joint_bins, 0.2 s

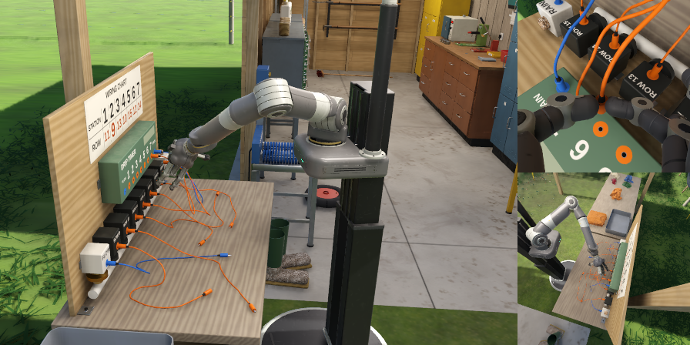R joints -52 68 -63 120 -30 -4 -36, 633 -190 260, 45 -68 -57, 16 70 -70, 6, tips 0 -17 158, 30 93 177, 0 12 161, -30 94 177. Torso joints 942. Base. Camera 589 1739 1005, -15 -91 -38, -99 15 3

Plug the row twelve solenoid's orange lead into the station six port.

129 126 129 126 126 132 126 0 128 128 128 128 128 128 128 128 128 128 128 128 128 128 128 128
